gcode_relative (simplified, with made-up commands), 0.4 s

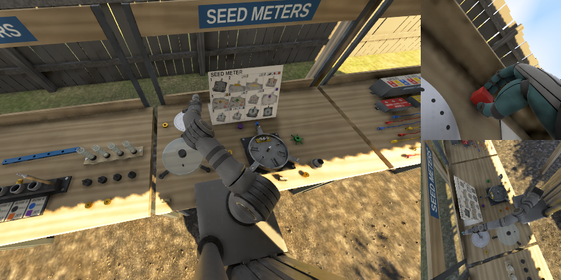R 725 111 25, 36 -13 -92, 93 -7 37, 27, tips 13 20 104, 20 60 105, 6 60 105. Base. Head -10 58. Camera 8 147 701, 52 -9 -85, -17 -98 0

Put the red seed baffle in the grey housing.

G91 G1 X2.4 Y-0.6 Z-3.4 A5.6 B11.8 C1.0 S28.8
M100 (thumb) -0.1 -0.3 1.0
